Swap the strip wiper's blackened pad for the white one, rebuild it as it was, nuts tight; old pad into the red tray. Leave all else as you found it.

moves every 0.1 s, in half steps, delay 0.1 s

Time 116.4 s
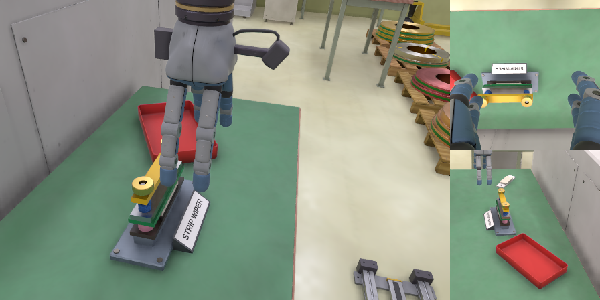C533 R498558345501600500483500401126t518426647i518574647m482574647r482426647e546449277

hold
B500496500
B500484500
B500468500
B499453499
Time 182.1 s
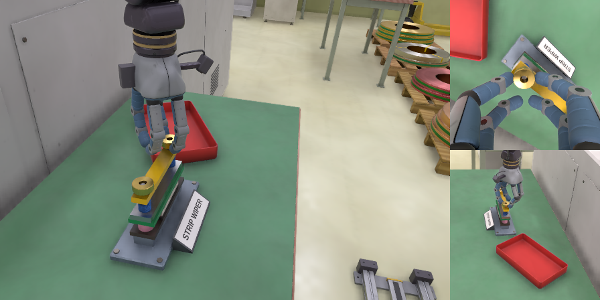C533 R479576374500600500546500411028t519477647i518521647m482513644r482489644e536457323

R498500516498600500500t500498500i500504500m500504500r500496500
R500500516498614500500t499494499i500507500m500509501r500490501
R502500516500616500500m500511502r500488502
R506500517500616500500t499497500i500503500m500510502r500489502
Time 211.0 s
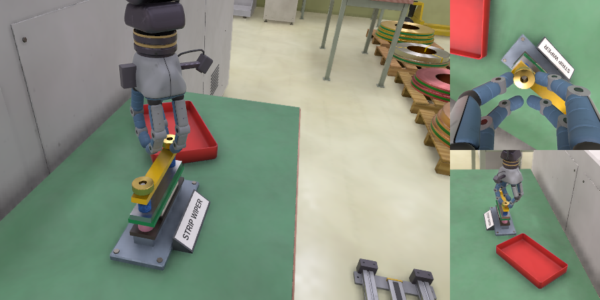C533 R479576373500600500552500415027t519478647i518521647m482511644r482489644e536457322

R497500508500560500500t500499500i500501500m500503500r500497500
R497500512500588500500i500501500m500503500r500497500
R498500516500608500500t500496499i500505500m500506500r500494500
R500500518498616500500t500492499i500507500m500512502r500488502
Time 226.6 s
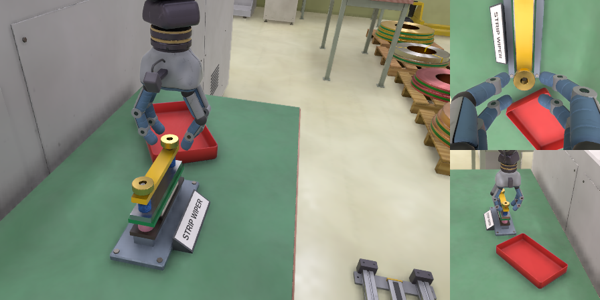C533 R485576380500600500407500536040t519472647i518528647m482528647r482472646e538457325

R513500488498616500500
R509500487500616500500
R506500485500616498500
R504500483498616500500
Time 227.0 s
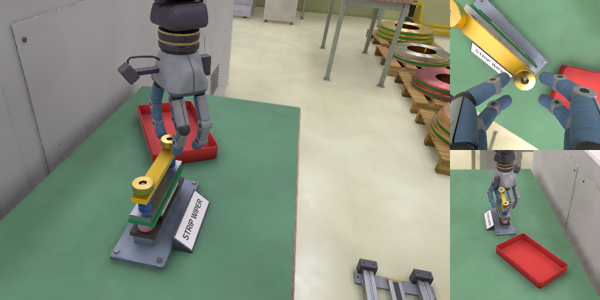C533 R487576378500600500453500588040t519472647i518528647m482528647r482472646e540456324

R500500482498616500500
R498500482498616500500
R494500483500616500500
R490500485500616500500
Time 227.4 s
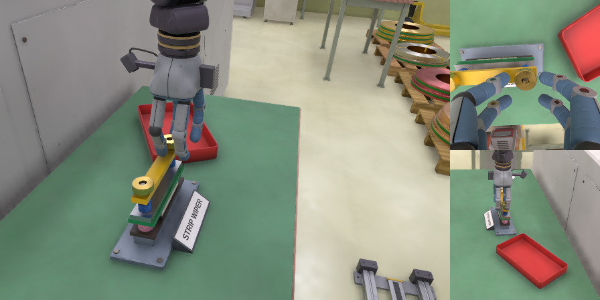C533 R487576374500600500541500591040t519472647i518528647m482528647r482472646e540455321

R486500487498616500500
R485502492498616500500
R485500494498616498500
R483500496498616498500
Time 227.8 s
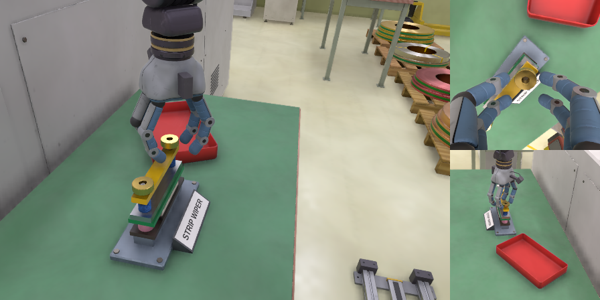C533 R485576372500600500594500533040t519472647i518528647m482528647r482472646e539455321

R482500500500616500500
R482500504500616500500
R486500504500592500500
R494500503500548500500
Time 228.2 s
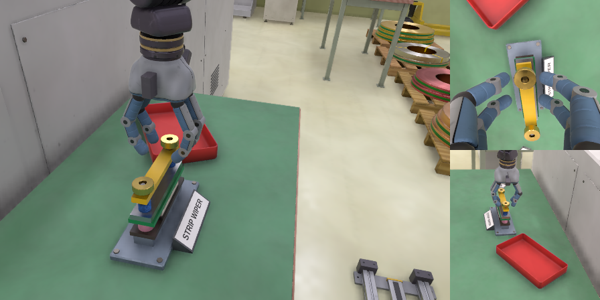C533 R481576372500600500589500455040t519472647i518528647m482528647r482472646e537456321

R498500500500514500500
hold
hold
Rt500504500i500496500m500497500r500503500
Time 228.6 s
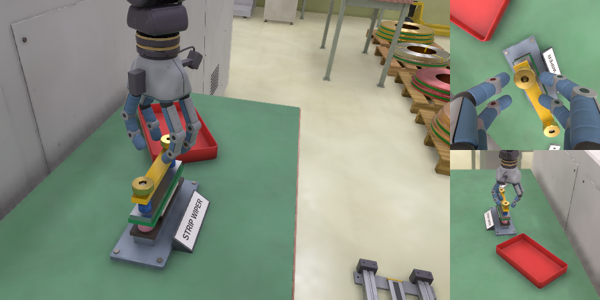C533 R481576372500600500583500444040t519472647i518528647m482528647r482472646e537456321

Rt500506500i500494500m500495500r500507500
Rr500510500
Rt500506500i500494500m500495500r500505500
Rt500505500i500495500m500495500r500505500
Ri500499500m500495500
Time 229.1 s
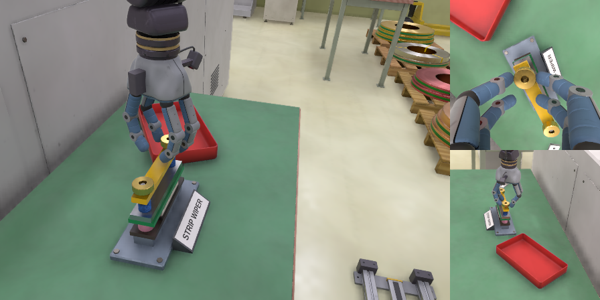C533 R481576372500600500583500445028t519479647i518522647m482522647r482480646e537456321

Rt500504498i500493497m500495498r500506498
Rt500509496i500486495m500490496r500511496
R502500500500494500500t500511496i500482494m500488495r500514495
R502500500500486500500t500511496i500483494m500490496r500511496
